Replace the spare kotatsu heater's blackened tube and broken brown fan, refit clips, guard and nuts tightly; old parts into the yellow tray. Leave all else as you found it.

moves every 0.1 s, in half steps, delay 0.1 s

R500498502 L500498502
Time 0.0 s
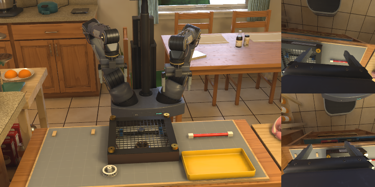C525 R463657621500600500600500508110e432607693 L540660600500600500600500508110e565612674

R500496502 L500496502
R500488502e500488498 L500488502e500490498
R500476502e500476498 L500476502e500476500
R500464502e500462500 L502462502e500462500
R500456502e502458498 L502454502e500458498
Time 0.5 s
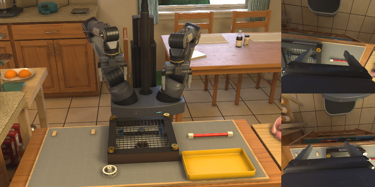C525 R463654621500600500600500508110e432604693 L540657601500600500600500508110e565610674

R502444502e502454498 L500444502e498456498
R502446502e502456498 L500448502e498458498
R500450502e500458498 L500452502e498458498
R500454502e500456498 L500454502e500458498
R500456502e500458498 L500456502e500458498
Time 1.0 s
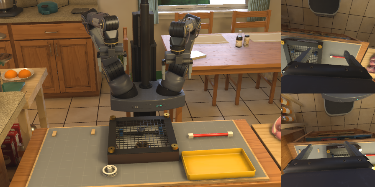C525 R463640621500600500600500508110e432593692 L540644600500600500600500508110e565598674

R502458502e500458500 L502458502e500458500
R500458502e500458500 L502458502e500458500
R500460502e500458500 L500458502e500458500
R500458502e500458500 L500458502e500458498
R500456502e500458498 L500458502e500458498
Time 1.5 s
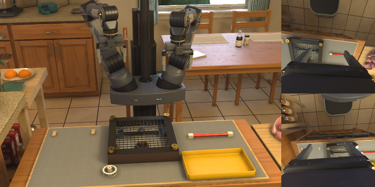C525 R463629621500600500600500508110e432582692 L540633600500600500600500508110e565587674

R500454502e500458498 L500454502e500458498
R500454502e502456500 L500454502e500456500
R502456502e502456500 L500456502e500458500
R502456502e500456498 L500456502e500458500
R500456502e500458498 L500456502e500458500
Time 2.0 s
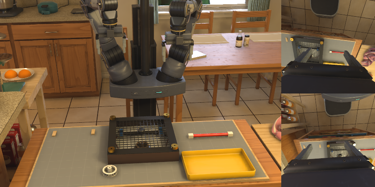C525 R463619621500600500600500508110e432570693 L540622600500600500600500508110e565576674

R500458502e500456500 L502458502e500456500
R500464504e500456500 L502464504e502456500
R500476504e500466500 L500476504e502464500
R500488502e500482500 L500486502e502482500
R500496502
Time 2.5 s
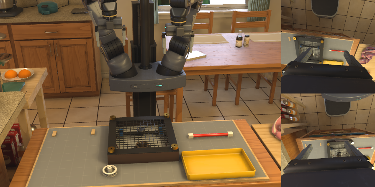C525 R463610621500600500600500508110e432559693 L540613601500600500600500508110e565565674

hold
hold
hold
hold
B506500498
B518499495
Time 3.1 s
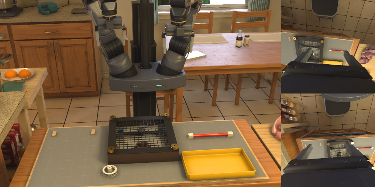C525 R463609621500600500600500508110e432559693 L540613600500600500600500508110e566564674

B533497491
B545496488
B555495485
B561494484
L500500500 B561494484
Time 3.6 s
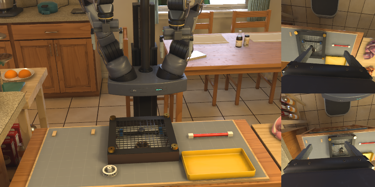C525 R460609605500600500600500504110e430559677 L536613581500600500600500505110e564564654

B558495484
B551496486
B541496488
B529497492
B514499496
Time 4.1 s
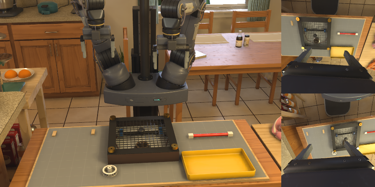C525 R453609578500600500600500499110e427559653 L527613551500600500600500499110e559564622

hold
hold
hold
hold
hold
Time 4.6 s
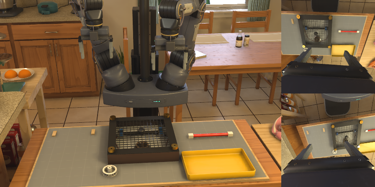C525 R452609576500600500600500499110e427559650 L526612548500600500600500499110e559564619

hold
hold
R502508504500510500460 L501508508500516500460
R504520504500524500460 L501522516500536500460
R508540505500546500460 L504542528500566500460
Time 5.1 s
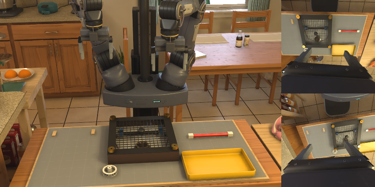C525 R452610576500600500600500496110e427559650 L526614548500600500600500495110e559564618

R513558509500566500500 L502558538500592500500
R515574511500582500500 L503570546500610500460
R515584511500594500460 L503576548500618500460
R515584511498596500460 L503576548500618502470
R515584511498596500470 L503574548500618502500
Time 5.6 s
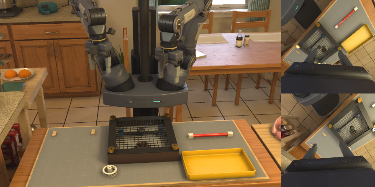C525 R455626577500600500579500438070e427559650 L526629557500600500563500423065e567563624

R517588513500600500500 L501576550500622500500
R517586513500598500500 L501574548500620500500
R515584511500596500500 L503574546500618500500
R515584511500598500500 L503574548500620500500
R515584511498598500500 L503574548500618500500
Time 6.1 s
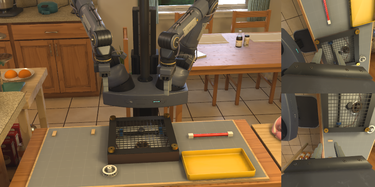C525 R459650580500600500502500400040e429559645 L527650569500600500461500408041e574563626

R515584511498598500500 L503574548500618500500
R515582511500594500500 L503574548500618500500
R515578511500588500500 L503574546500616500500
R513568509500574500500e558502460 L503568540500602500500
R510554507500558500500e584498473 L502560534500584502500
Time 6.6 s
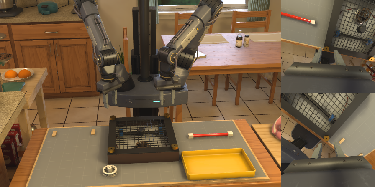C525 R462672582500600500426500432040e436560633 L528670581501600500401501489041e578566621

R506536504498536500500e577498481 L501546522500554502500
R502526504498518500500e547502485 L501536514500528500500
R498514502 L498520506500510500500
L498508502
hold
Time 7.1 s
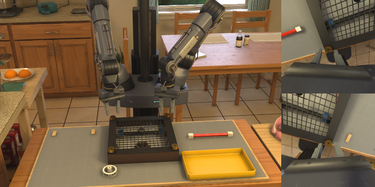C525 R464681583500600500410500457040e450560628 L528681586500600500406500534041e579570615

hold
R500500502
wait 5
R500498502 L500498504
hold
hold
R500498502
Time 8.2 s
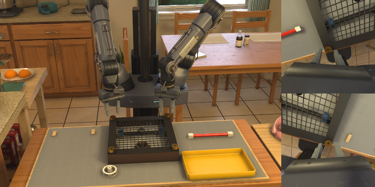C525 R464682583500600500410500457040e450560628 L528682587500600500406500533041e579570615

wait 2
R498510502 L500510500
R498524502e527508480 L500524500
R498532502e535510476 L500532500
R500528502e529510476 L500530502
R500518502 L498518502498500500500
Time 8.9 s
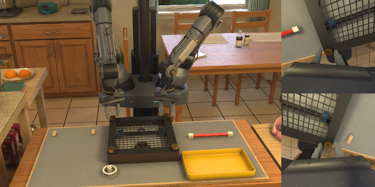C525 R464687583500600500410500457040e454562625 L528687586500600500406500533041e578572612

hold
hold
R500498502500500500460 L500498502500500500460
hold
hold
hold
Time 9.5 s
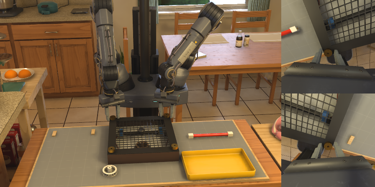C525 R464688583500600500410500457040e456562623 L528688586500600500406500534041e577573610

hold
hold
hold
hold
R500498502500454500500e498500500 L500500500500452500500
R500498502500406500500 L500500500500404500500
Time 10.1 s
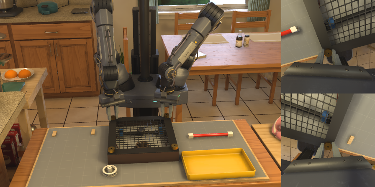C525 R464688583500600500410500457025e456562623 L528688586500600500406500534025e577573610

R500498502500384500500 L500500500500382500500
R500498502500382500500 L500500500500380500500
R500498502500382500500 L500500500500380500500
R500498502500384500500 L500500500500382500500
R500498504500384500500 L500500502500382500500
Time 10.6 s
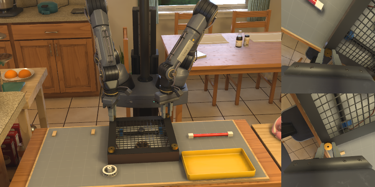C525 R463688583500600500483500401025e449563622 L528688586500600500419500441025e570569613

R500498504500384500500 L500500502500382500500
R500498504500382500500 L500500502500380500500
R500498504502384500500 L500500502500382500500
R500498504502384500500 L500500502500382500500
R500498504502384500500e461512492 L500500502500382500500
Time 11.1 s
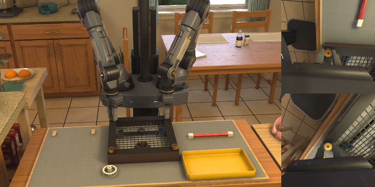C525 R464688583500600499578500437025e440565620 L528688586500600500513500401025e562566616

R500498504502382500500 L500500502500380500500
R500498504502382500500 L500500502500380500500
R500498504502384500500 L500500502500382500500
R498498504502382502500 L500500502500380500500
R498498504502384502500 L500500502500382500500
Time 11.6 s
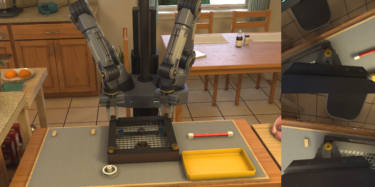C525 R464688583500600499593500536025e431568619 L528688586500600500593500464025e553563620

R498498504502382502500 L500500502500380500500
R498498504502382502500 L500500502500380500500
R498498504500382502500 L500500502500380500500
R498498504500382502500 L500500502500382500500
R498498504500384502500e467520492 L500500502500384500500
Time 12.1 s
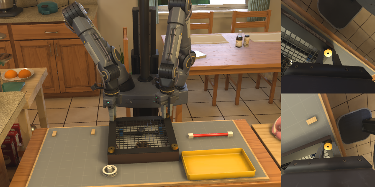C525 R464688583500600500525500597025e424571618 L528688586500600500582500557025e542562624

R498498502500382502500 L500500502500380500500
R498498502500382502500 L500500502500380500500
R498498502500382502500 L500500502500382500500
R498498502500386502500 L500500502500384500500e437514520
R498498502500382502500 L500500502500382500500
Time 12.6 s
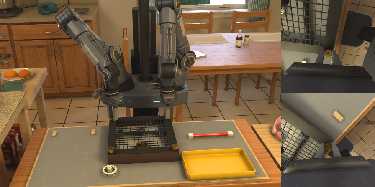C525 R464688583500600500428500570025e417576616 L528688586500600500490500600025e529563629

R498498502500384502500 L500500502500384500500
R498498502500382502500 L500500502500382500500
R500498502500386502500e467532490 L500500502500384500500
R500498502500384502500 L500500502500382500500
R500498502500392502510 L500500502500390500510e417550521
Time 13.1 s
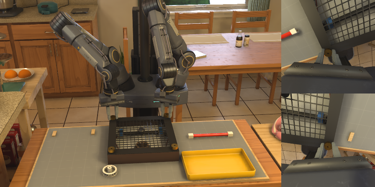C525 R464688583500600500408500462025e409582615 L528688586500600500404500529025e513569634

R500498502500430502500 L500500502500430500500
R500498502500474500500 L500500502500474500500e468524506
hold
R502498502500500500500
hold
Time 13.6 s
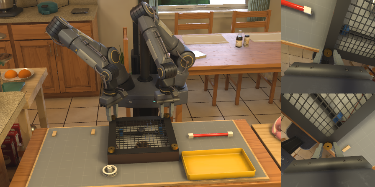C525 R463688583500600500439500421035e406586614 L527688586500600500403500476035e501576638

R502498502500508502500 L502500502500508500500
R502500502500546502500 L502500502500546500500
R502500502500588500500 L502500502500588500500
R502498500498610500500 L502498502500610500500
R500498502498618500500 L502498502500616500500
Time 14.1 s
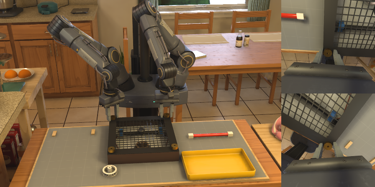C525 R464688583500600500418500443035e408584614 L528688586500600500400500507035e505573636

R500498502500618500500 L502498502500616500500
R502498502500616500500e518484503 L502498500500614500500
R502498500500616500500 L500498500500616500500
R500500502500614500500 L500500502500614500500
R502498502498616500500 L502500502500614500500
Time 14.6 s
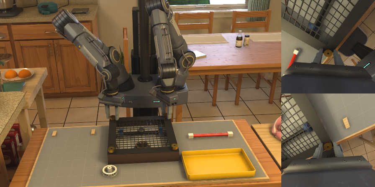C525 R463688583500600500410500544035e414578615 L528688586500600500457500590035e520566632

R502498502498618502500 L502498502500616500500
R502498502500618500500 L502498502500616500500
R500498502500616500500 L500498502500616500500
R500498502500614500500 L500498502500614500500
R500500502500614500500 L500498502500612500500
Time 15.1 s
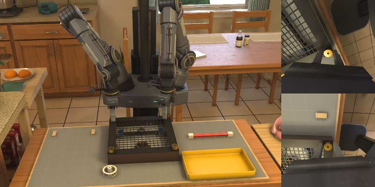C525 R464688583500600500493500600035e421573617 L528688586501600500556500583035e534563627

R500498502500618500500 L502500502500614500500
R500498502500616500500 L502500502500612500500
R502498502500616500500e522490503 L500498502500614500500
R502500502500614500500 L500498502500612500500
R500500502500616502500 L500500502502614500500
